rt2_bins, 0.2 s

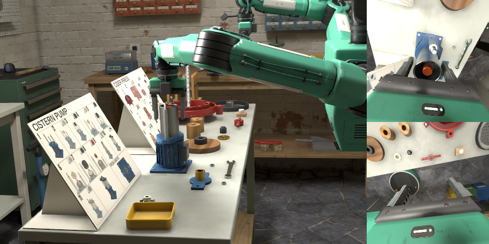R 431 -546 321, 0 0 -100, 0 -100 0, 110. L 641 19 175, 0 0 -100, -100 -1 0, 76. Base. Camera 293 1576 521, 19 -96 -23, -98 -18 -4

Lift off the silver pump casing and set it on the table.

0 128 128 128 128 128 128 0 128 128 128 128 128 128 172 128 128 128
